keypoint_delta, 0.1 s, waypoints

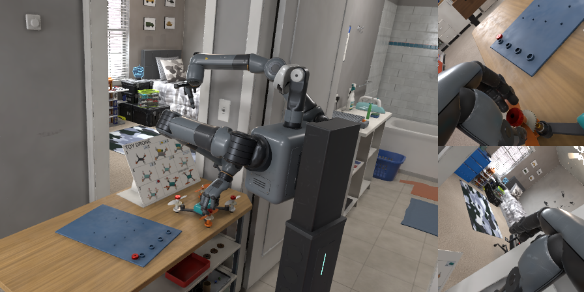R -109 358 1727, 11 90 41, -30 -37 88, 96, tips 17 -13 122, 29 106 123, 6 107 125, -18 107 121. L 25 740 1350, -1 100 2, 64 0 76, 33, tips 17 -22 124, 26 -72 125, 6 -72 125, -13 -40 66. Base. Camera 828, 3 32 95, 100 -8 0

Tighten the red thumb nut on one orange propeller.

R499500500502500500499500500t500500500i500500500m500500500r500500500 L499500499490500511508501489t500500500i500500499m500501500r500500500 B500500500
